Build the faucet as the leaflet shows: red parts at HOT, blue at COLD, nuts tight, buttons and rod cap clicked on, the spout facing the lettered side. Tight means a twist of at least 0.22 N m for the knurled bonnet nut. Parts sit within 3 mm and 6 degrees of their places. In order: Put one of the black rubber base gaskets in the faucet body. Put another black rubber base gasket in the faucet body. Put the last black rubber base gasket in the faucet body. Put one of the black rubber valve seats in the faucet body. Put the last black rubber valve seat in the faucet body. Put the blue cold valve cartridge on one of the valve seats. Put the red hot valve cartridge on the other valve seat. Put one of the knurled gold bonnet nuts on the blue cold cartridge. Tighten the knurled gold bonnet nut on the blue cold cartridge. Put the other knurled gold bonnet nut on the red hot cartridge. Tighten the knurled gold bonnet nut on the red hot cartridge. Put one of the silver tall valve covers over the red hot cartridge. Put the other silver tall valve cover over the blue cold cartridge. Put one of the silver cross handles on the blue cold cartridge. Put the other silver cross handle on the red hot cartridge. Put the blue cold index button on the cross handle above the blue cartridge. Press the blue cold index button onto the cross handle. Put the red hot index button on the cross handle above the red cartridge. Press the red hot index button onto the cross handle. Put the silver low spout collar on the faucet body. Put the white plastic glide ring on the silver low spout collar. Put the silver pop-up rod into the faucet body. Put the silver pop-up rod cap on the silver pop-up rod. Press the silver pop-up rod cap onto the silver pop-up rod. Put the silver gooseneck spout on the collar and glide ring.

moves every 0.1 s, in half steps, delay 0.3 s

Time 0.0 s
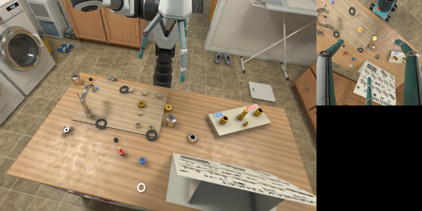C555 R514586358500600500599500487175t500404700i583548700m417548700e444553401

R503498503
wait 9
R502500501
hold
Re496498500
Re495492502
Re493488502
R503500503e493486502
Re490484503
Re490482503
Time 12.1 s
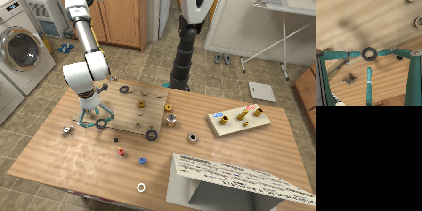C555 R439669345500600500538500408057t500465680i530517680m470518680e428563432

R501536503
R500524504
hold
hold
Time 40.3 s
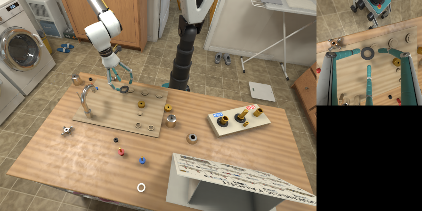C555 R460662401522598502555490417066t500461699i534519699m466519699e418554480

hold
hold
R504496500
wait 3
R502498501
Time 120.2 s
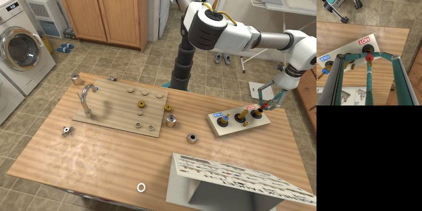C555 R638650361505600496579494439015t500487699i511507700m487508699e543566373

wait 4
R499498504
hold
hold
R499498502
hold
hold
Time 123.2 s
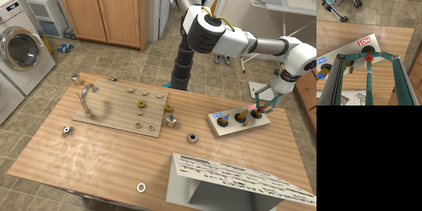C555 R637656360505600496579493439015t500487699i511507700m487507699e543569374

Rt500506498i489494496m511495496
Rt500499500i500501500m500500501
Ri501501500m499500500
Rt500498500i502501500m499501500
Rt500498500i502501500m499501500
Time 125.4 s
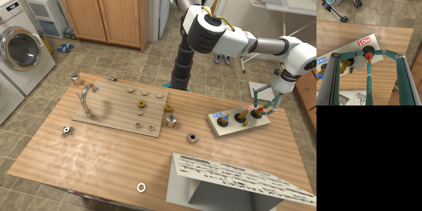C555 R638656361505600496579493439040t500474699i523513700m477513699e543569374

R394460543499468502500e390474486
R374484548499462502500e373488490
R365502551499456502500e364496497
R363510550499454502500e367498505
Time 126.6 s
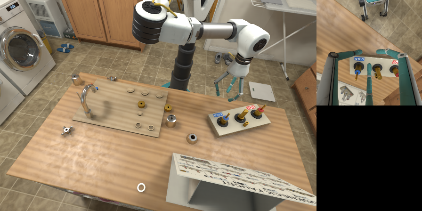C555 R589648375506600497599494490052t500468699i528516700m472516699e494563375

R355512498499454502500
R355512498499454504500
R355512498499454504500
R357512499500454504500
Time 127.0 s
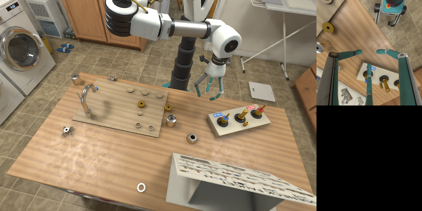C555 R566651376505600499599496515052t500468699i528516700m472516699e472563385

R355512498500454504500
R355512498499454504500
R355512498499454504500e418484612
R355512498499454504500e427486613
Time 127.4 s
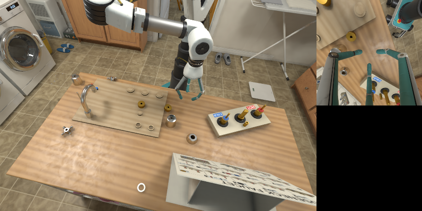C555 R542653376504600499592497540052t500468699i528516700m472516699e453562401

R355512498499454504500e438488611
R355510498499454504500e447490610
R359510499499454504500
R369512501499456504500
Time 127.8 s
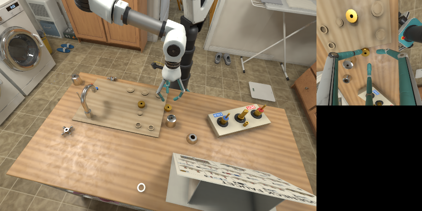C555 R519656375502600500579498562052t500468699i528516700m472516699e440559419

R399522502499466504500
R435530501499478502500
R468526500
hold
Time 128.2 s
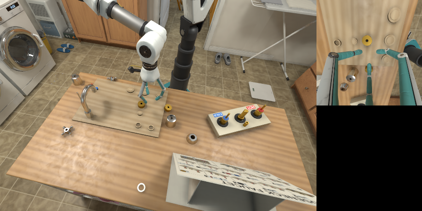C555 R496658374501600500561500579052t500468699i528516700m472516699e432557436

hold
hold
hold
hold
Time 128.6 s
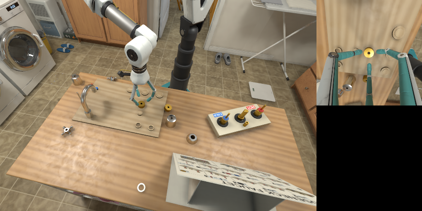C555 R487662374500600500553500585052t500468699i528516700m472516699e431555440

hold
R504498501
R504498500
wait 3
R502518501
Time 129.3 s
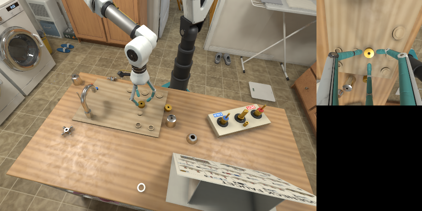C555 R487662374500600500553500585052t500468699i528516700m472516699e431555439

R504538501
R504550501
R502546501
R502530501
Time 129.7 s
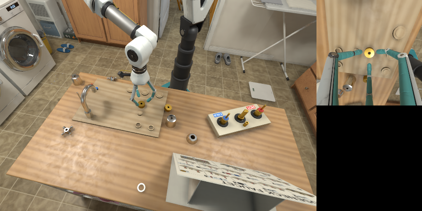C555 R487663374500600500553500585052t500468699i528516700m472516699e431555439

hold
R501504503
hold
hold
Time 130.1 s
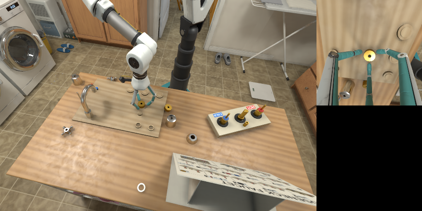C555 R487670374500600500553500585052t500468699i528516700m472516699e432556435

hold
Rt500504500i495497500m504497500
hold
Rt500504500
Rt500504500i495497500m504498500
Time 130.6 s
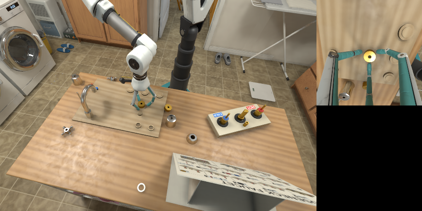C555 R487671374500600500553500585052t500468699i528516700m472516699e432556435

Rt500504500m504498500
Rt500504500i500500499m504498500
Rt500499500m504498500
Ri501500500m504498500
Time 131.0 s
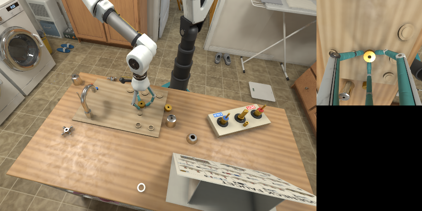C555 R487671374500600500553500585040t500474699i523513700m477513699e432556435

R501496503t500505499i492495499m506496498
R501494503t500513497i483490496m514492495
R501488503t500514497i482490495m514492495e498504506
R501480503t500515495i481488493m517490493e500506506
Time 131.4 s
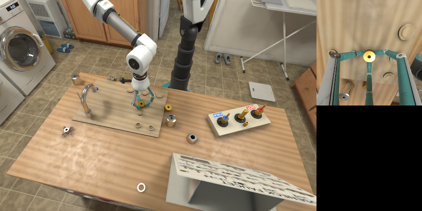C555 R487671374500600500553500585038t500473699i524514699m481511700e432556435

R501468503t500518495i478486492m521488492e498504512
R501456503t500519494i476484490m522487491e495502518
R501456503
R501468503t500521493i473482488m525485489
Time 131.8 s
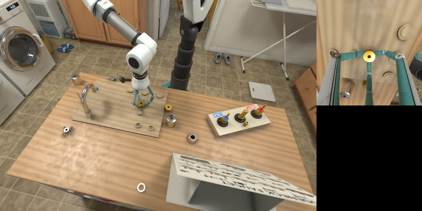C555 R487670374500600500553500585033t500476699i521513699m483510699e432556435

Rt500524492i470480487m528483488
Rt500526491i467478485m531482486
Ri467477485
hold
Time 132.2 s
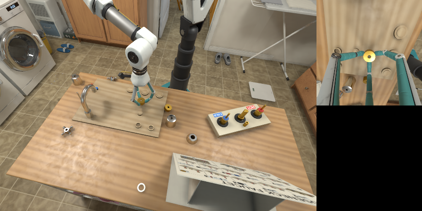C555 R487664374500600500553500585033t500476698i520513699m483510698e431556438

R504496501502498501500
R519486496502490501500
R540474492499480502500
R575466484499462502500
R603466477499448502500
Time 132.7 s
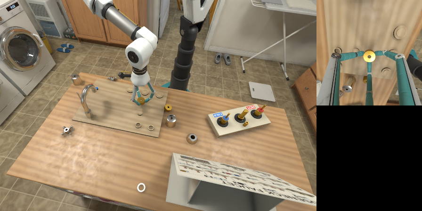C555 R488664374500600500553500585032t500477698i520513699m483510698e431556438

R623466470500438500500
R632468469500434500500
R634466468500432500500i468476484
R636466471500430500500
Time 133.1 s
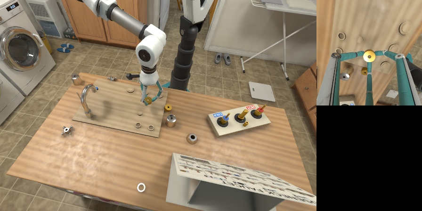C555 R499659371499600500534500594032t500477698i520513699m483510698e434557431

R634466468500430500500
R634466470500430500500
R636466469500430500500e587506403
R636466469500432500500e593500407
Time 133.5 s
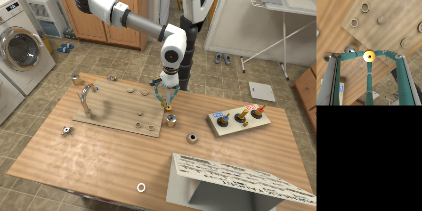C555 R520654365499600500496500600032t500477698i521513699m484511698e443559414

R636466469500432500500e600498412
R634466470498432499500e604494420
R634466470498430499500
R634466470498430499500
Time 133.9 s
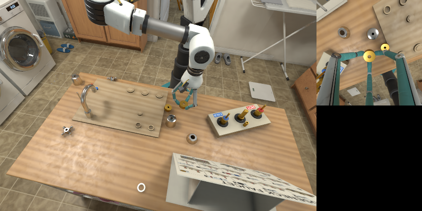C555 R542649359499600500459500591032t500477698i521513699m484511698e457561397

R634466470500430500500
R634466470500432500500
R629466470498434499500
R621470474498438499500
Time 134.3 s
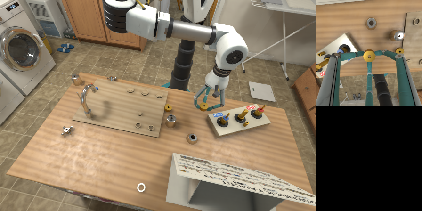C555 R563644354499600499427500569032t500477698i521513699m484511698e475560384

R593486480498452499500i467476484m529481486e585496475
R563502488498466499500e562498483
R532510495
R513510501
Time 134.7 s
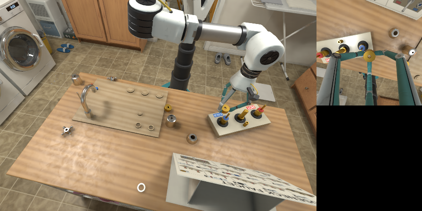C555 R583640349499600499408499538032t500477698i521513699m484511698e494559375

hold
hold
R501500503500500500500
hold
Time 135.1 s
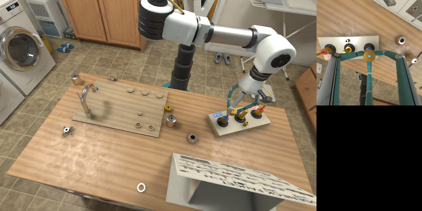C555 R589642347499600499404500528032t500476698i521513699m484510698e502559373

hold
hold
hold
hold
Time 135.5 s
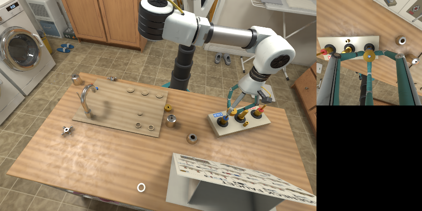C555 R590642347499600499404500528032t500476698i521513699m484510698e502559373

hold
R498496506
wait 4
R497508507
R496520511
R494528510i467475483m528481487
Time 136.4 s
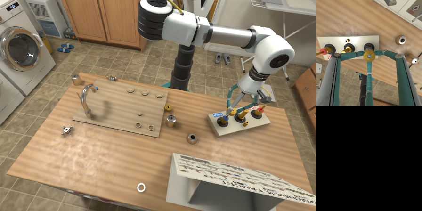C555 R589642347499600499404500528032t500476698i521513699m484510698e502559373

R497526507
R499518502
hold
hold
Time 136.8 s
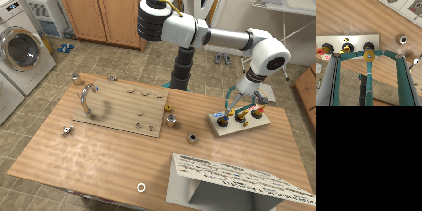C555 R588645348499600499404500528032t500476698i521513699m484510698e501560373

hold
R500498504i468475484m529482487
hold
hold
R501500503
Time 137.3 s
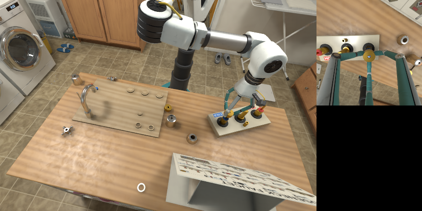C555 R588647348499600499404500528032t500476698i520512699m483510698e501561373

R504502501
R504506501
R504512501
R501524503
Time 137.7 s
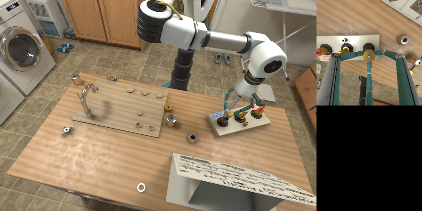C555 R588648348499600499404500528032t500476698i521512699m484510698e501562373

R501534503
R501540503
R501540503
R500528504
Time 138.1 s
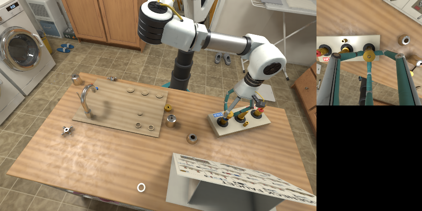C555 R589650348499600499404500528032t500476698i521512699m484510698e502563373

R500514504
hold
Rm527482488
hold
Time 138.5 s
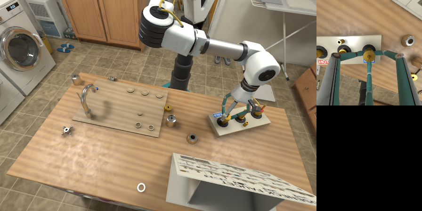C555 R589656348499600499404500528032t500476698i521512699m484510698e503566373

hold
R501500503500526500500
R501500503500556500500e497502501
R503500503500594500500
R503500503500622500500
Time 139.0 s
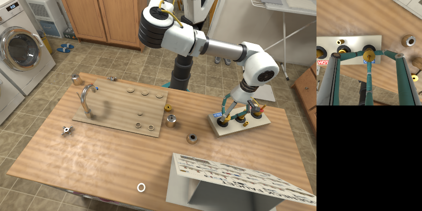C555 R589657348500600499404500528032t500476698i521512699m484509698e502566373

R504500501500638500500e504506500
R504500501500646500500
R502500501500648500500
R502500501499648502500
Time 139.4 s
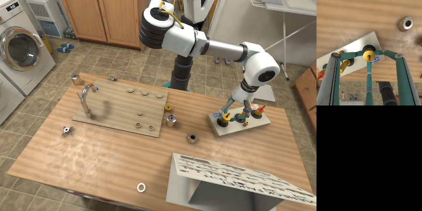C555 R589657348499600499429500571032t500475698i521511699m484510698e503566373

R500500500499648502500e504506500
R498502499500648500500
R498500499500648500500
R496500500500648500500
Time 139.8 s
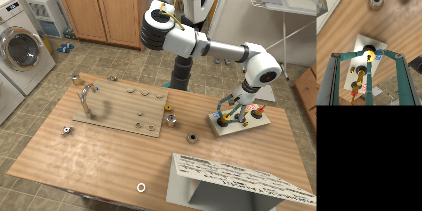C555 R590657348499600500502500600032t500475698i521511699m484509698e504568373

R496500500500648500500e497510501
R496502500500648500500
R495502502500648500500
R494502504502646501500e495508502
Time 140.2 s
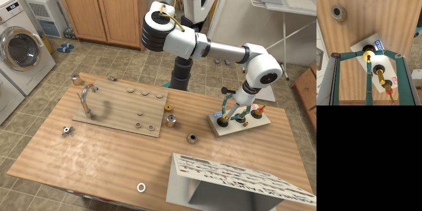C555 R590657347499600501574500567032t500475698i521511699m484509698e504569373

R494500504502646501500
R493500506502646501500
R493502506500648500500
R493502508500648500500e488510504
